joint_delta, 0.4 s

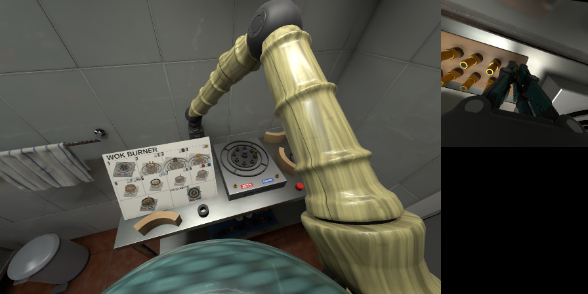R joints 124 -1 26 90 -33 -41 35, 785 18 59, 0 0 -100, 12 -99 0, 8. Torso joints 675. Base. Camera 132 -13 678, 71 -11 -69, -16 -99 0

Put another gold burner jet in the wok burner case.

R538545501521495471476492 T501 B500500500
